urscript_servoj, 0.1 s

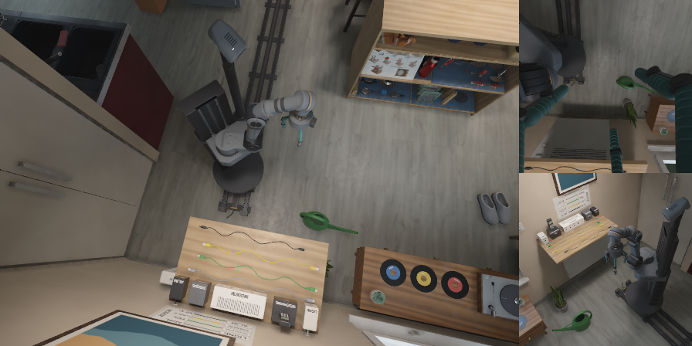R joints -50 0 1 61 -74 164 -24, 308 296 184, 0 0 -100, 0 100 0, 128. Torso joints 625. Base. Camera 678 -99 1368, -25 10 -96, 56 83 -6
servoj([-0.8745, -0.0005, 0.0163, 1.0629, -1.2965, 2.8605, -0.4208])
rq_move(0)
set_torso([0.625])
set_base([0.000, 0.000, 0.0000])

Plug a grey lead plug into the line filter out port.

servoj([-0.8737, 0.0000, 0.0166, 1.0623, -1.2945, 2.8598, -0.4207])
set_base([0.027, -0.027, 0.0296])
